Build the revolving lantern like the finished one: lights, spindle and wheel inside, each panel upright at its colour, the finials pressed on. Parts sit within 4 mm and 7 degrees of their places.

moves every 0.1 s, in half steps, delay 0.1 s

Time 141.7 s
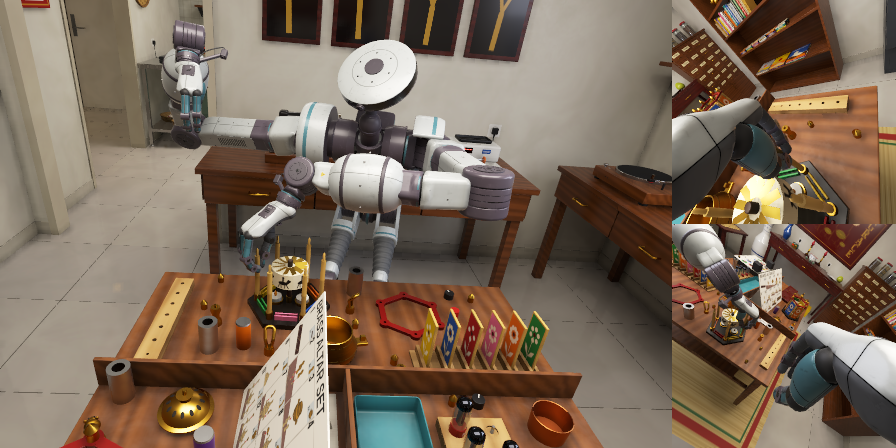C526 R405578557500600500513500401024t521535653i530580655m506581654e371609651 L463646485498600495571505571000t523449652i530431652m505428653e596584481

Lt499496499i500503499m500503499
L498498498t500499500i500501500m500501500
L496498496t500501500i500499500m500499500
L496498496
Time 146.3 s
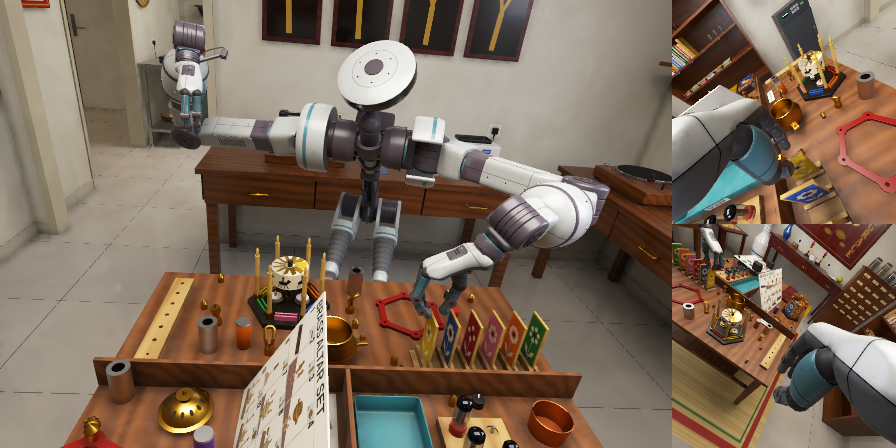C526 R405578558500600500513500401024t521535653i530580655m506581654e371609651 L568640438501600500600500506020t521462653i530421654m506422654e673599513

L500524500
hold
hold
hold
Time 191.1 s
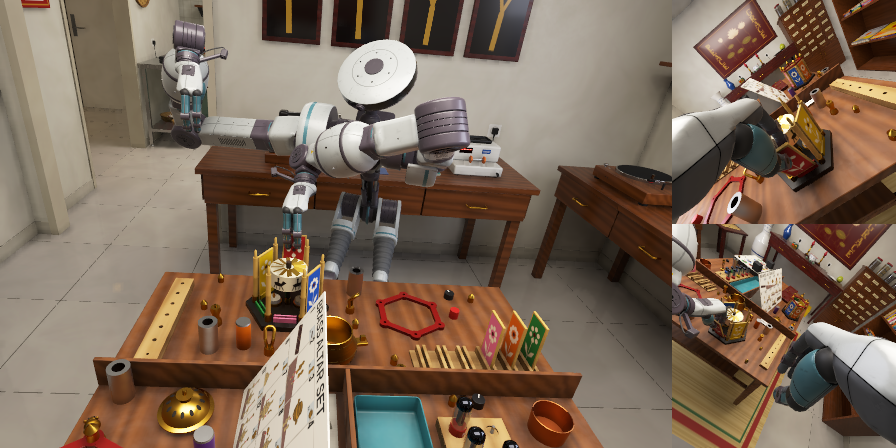C526 R405578558500600500513500401024t521535653i530580655m506581654e371608652 L482644511502596471504528596002t520452654i531430654m505431653e566552492

hold
hold
hold
hold
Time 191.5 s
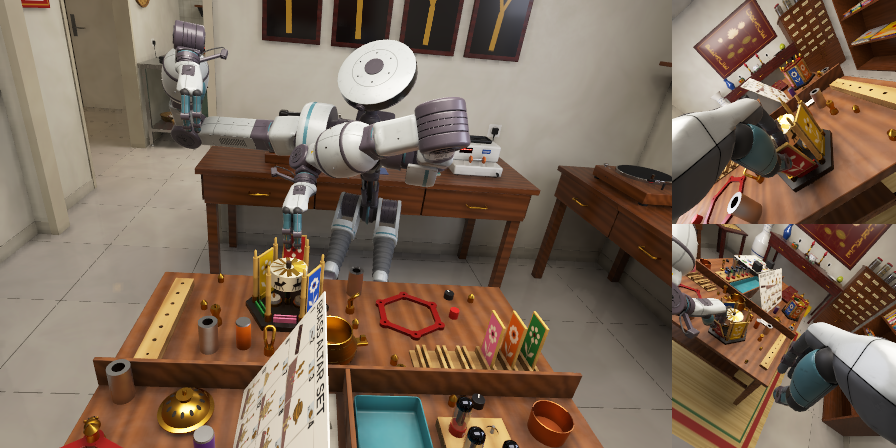C526 R405578558500600500513500401024t521535653i530580655m506581654e371608652 L482644511502596471504528596002t520452654i531430654m505431653e567552492

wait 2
L494498500498496498500
L488494501496492496500
L488496499494494496500
L494498496494498498500
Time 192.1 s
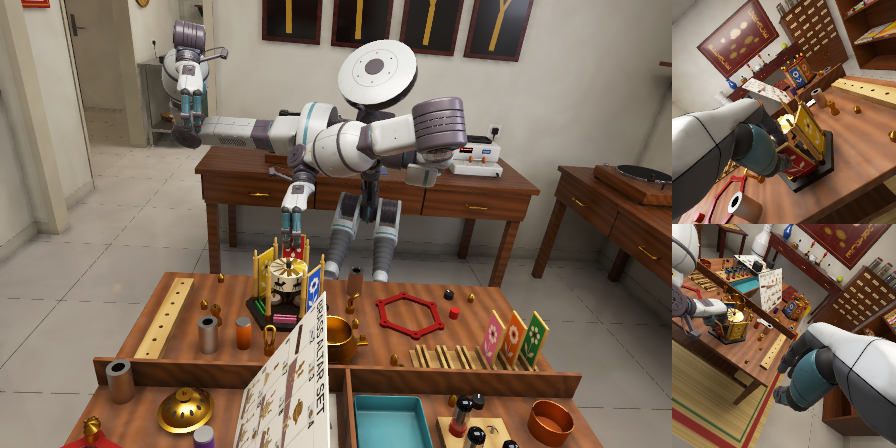C526 R405578557500600500513500401024t521535653i530580655m506581654e371608652 L481643511504595470501530595002t520452654i531430654m505431653e562551494

L499502492
L501502490
hold
hold
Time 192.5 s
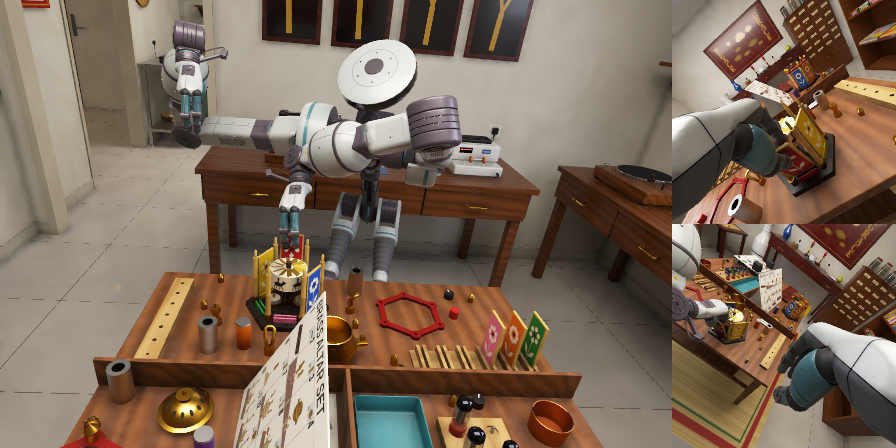C526 R405578557500600500513500401024t521535653i530580655m506581654e371608652 L480643509505595468501532595002t520452654i531430654m505431653e562551494

hold
hold
hold
hold
L500504500
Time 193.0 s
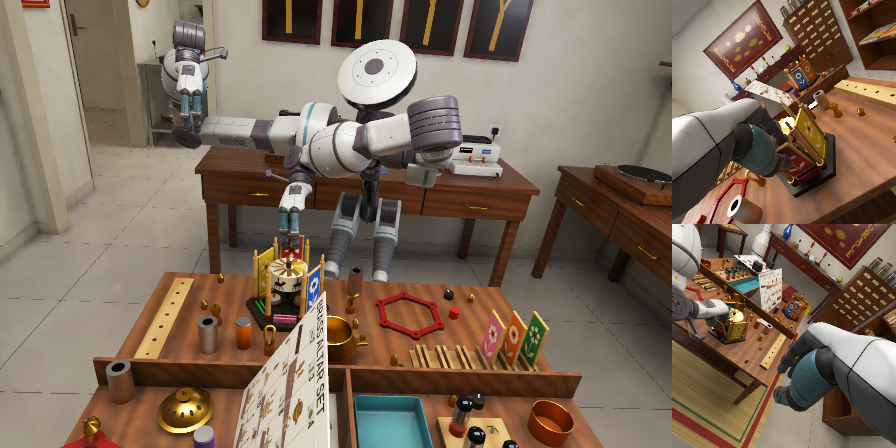C526 R405578557500600500513500401024t521535653i530580655m506581654e371608652 L480643509505595468501532595002t520452654i531430654m505431653e562551494

L500506500
L500510500
L500508500
L500506504
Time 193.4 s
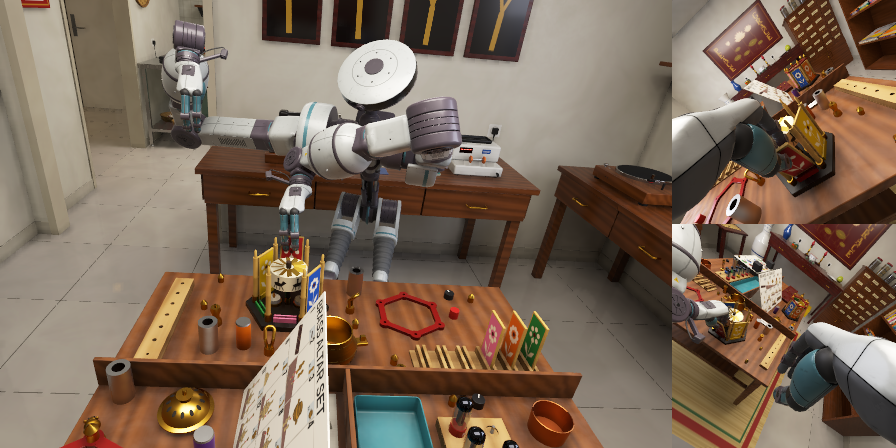C526 R405578558500600500513500401024t521535653i530580655m506581654e371608652 L480645509505595468501532595002t520452654i531430654m505431653e562552493

L500504506
L500502500506500500500
L499500492510500499500
L501498486512500501500
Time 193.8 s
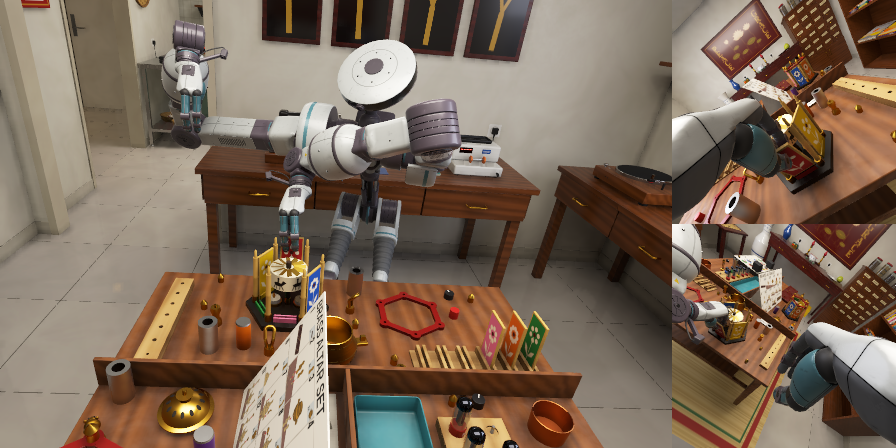C526 R405578558500600500513500401024t521535653i530580655m506581654e371608652 L480645509505596471501529596002t520452654i531430654m505431653e563553492

L501498486512500501500
L501498484512500501500e532502492
L499500486514500499500e532500492
L499500486514500499500
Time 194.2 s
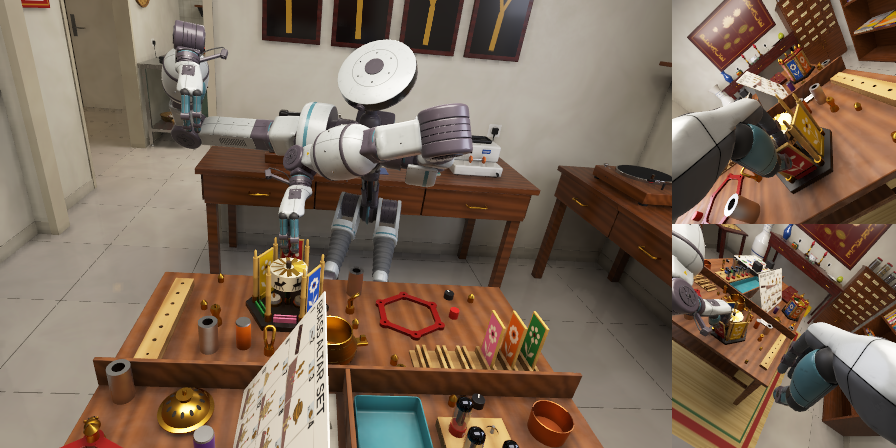C526 R405578558500600500513500401024t521535653i530580655m506581654e371608652 L481645507505598480501520598002t520452654i531430654m505431653e570554491

L499500486512500501500
L501500486512500501500
L501500490
hold
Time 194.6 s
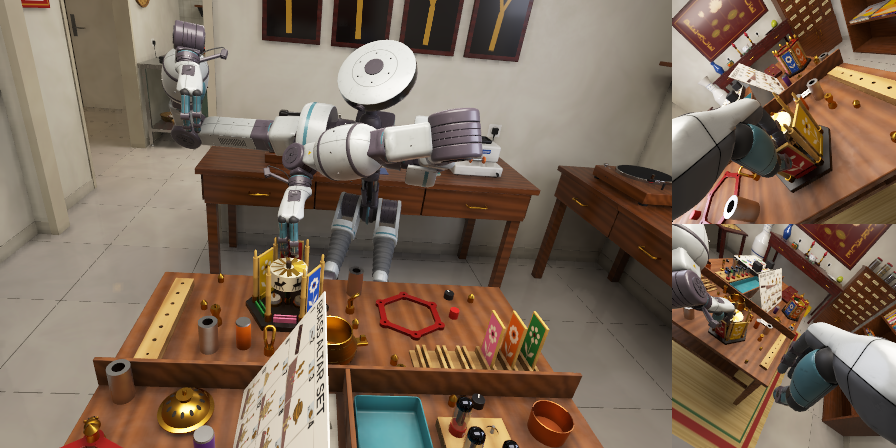C526 R405578557500600500513500401024t521535653i530580655m506581654e371608652 L481645504504599488500512599002t520452654i531430654m505431653e575556489

hold
hold
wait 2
Lt500502499i500497500m500497500
Lt501502499m501497500
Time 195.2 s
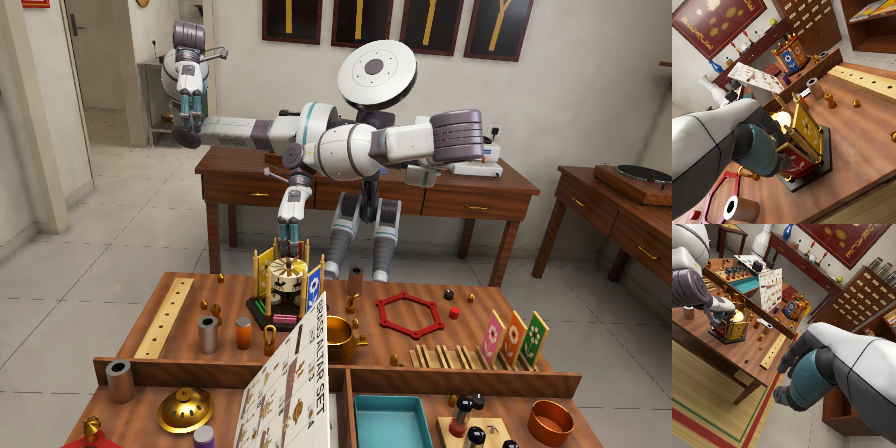C526 R405578557500600500513500401024t521535653i530580655m506581654e371608652 L481645504504599487500513599002t520453654i531430654m505431653e575556489

Lt501502499i499497500m501497500
Lt501504500i499497500m500497500
Lt499507501i500497500m500497500
Lt498505500i500497500m499496500
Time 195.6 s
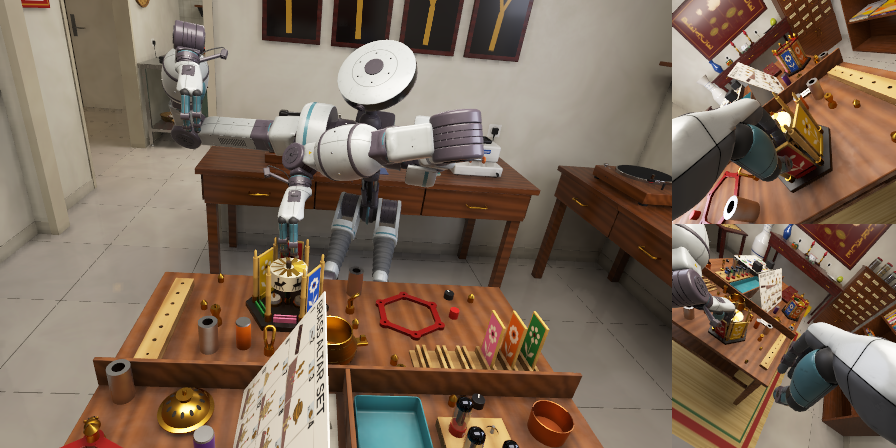C526 R405578558500600500513500401024t521535653i530580655m506581654e371608652 L481645504504599487500513599010t521456653i530426654m506426653e575556489

Lm500498501
Lt499500500
hold
hold
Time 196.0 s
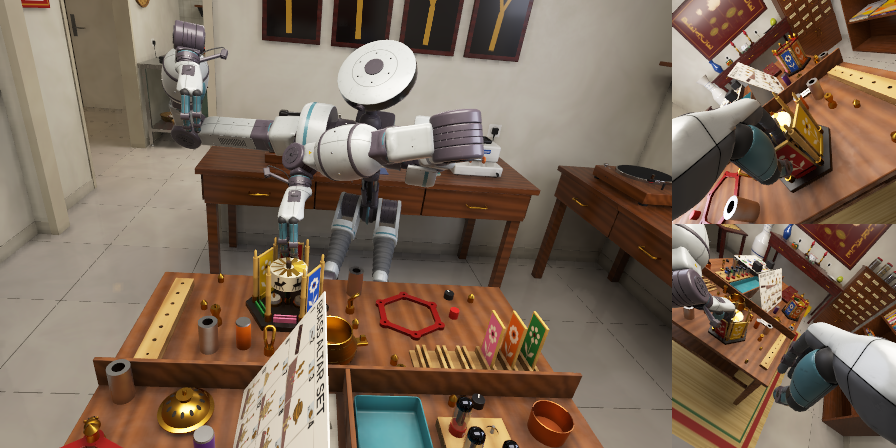C526 R405578558500600500513500401024t521535653i530580655m506581654e371608652 L481645504504599487500513599016t519460653i530424654m506424654e575556489

hold
L500494500
L502488500500500502500
L502484498500498504500
L502484498500498504500
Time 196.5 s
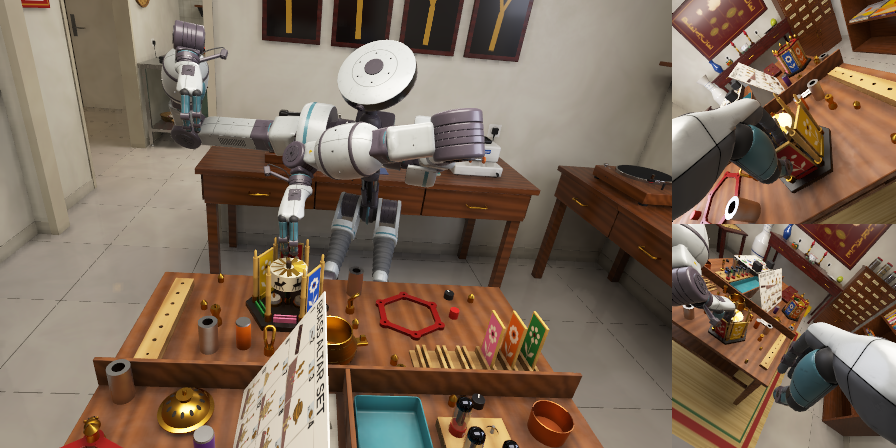C526 R405578558500600500513500401024t521535653i530580655m506581654e371608652 L481643504503599487500513599016t519460653i530424654m506424654e576555489

L502484498500498504500
L502484500
hold
L500496500
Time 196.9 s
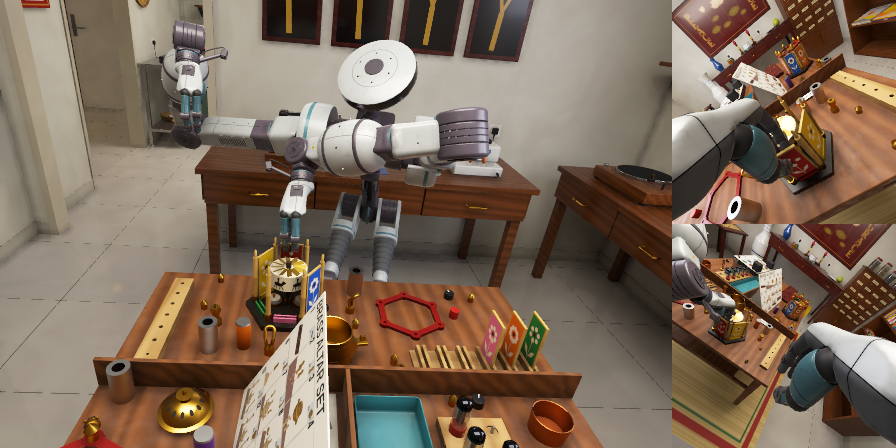C526 R405578557500600500513500401024t521535653i530580655m506581654e371608652 L481640504501599488499512599016t519460653i530424654m506424654e578554489

hold
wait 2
L500500500500500502500
hold
hold
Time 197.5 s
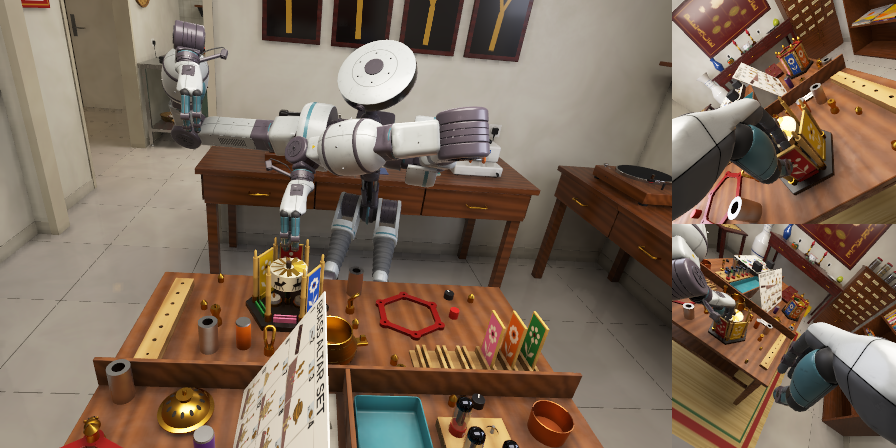C526 R405578558500600500513500401024t521535653i530580655m506581654e371608652 L481640504500599488499512599016t519460653i530424654m506424654e578555489

hold
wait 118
L500502498502500500500
L502502496504500500500
L501504492506500500500
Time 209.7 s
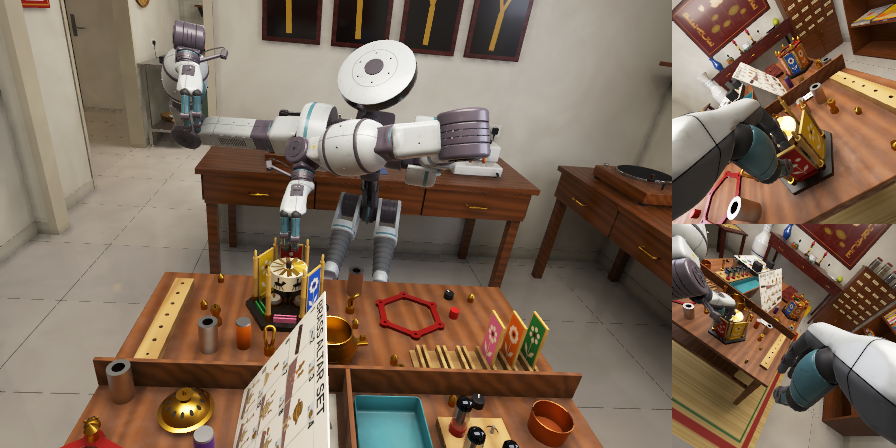C526 R405578558500600500513500401024t521535653i530580655m506581654e371608652 L481640504501599489499511599016t519460653i530424654m506424654e579555489

L501504492506500500500
hold
hold
hold
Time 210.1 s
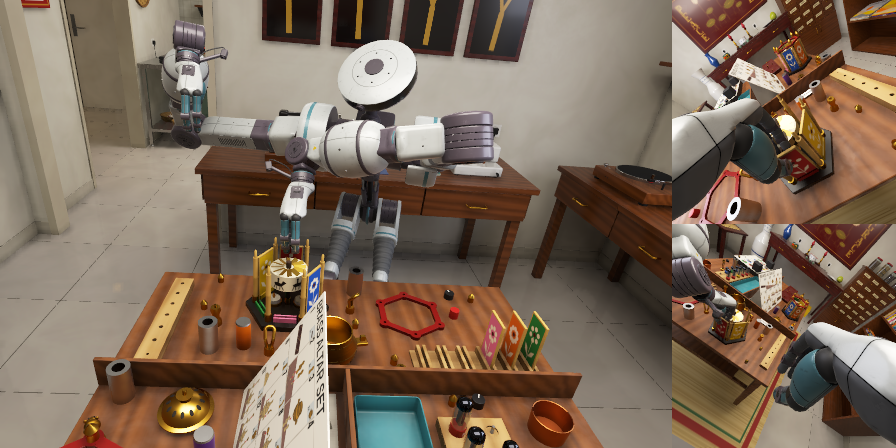C526 R405578557500600500513500401024t521535653i530580655m506581654e371608652 L481641503501600492499508600016t519460653i530424654m506424654e581556488

hold
Lt500493499i500503500m500503500
Lm500505499
Lt501493499i500503500m500505499
Lt501493499i500504499m500505498
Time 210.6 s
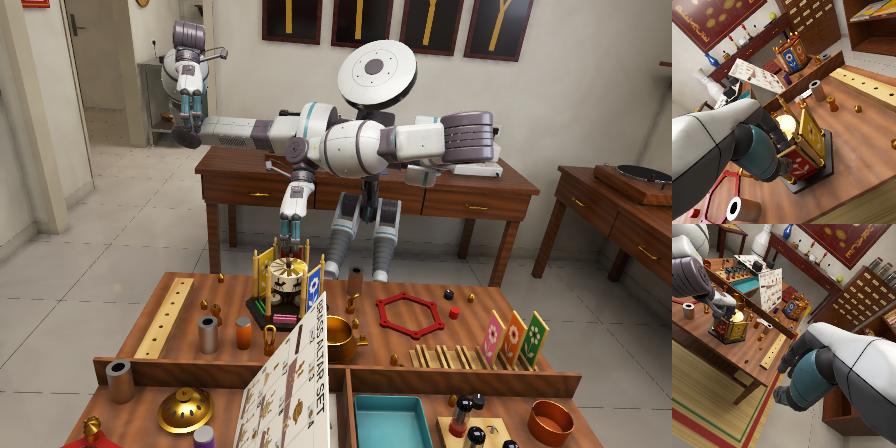C526 R405578557500600500513500401024t521535653i530580655m506581654e371608652 L481641503501600491499509600007t519454653i530426654m506427654e581556488

Lt501494499i500504499m500506498
Lt501493498i500505499
Lt502491498m501506497
Lt502490497m501506497
Li499505499
Lt503489497i499506498
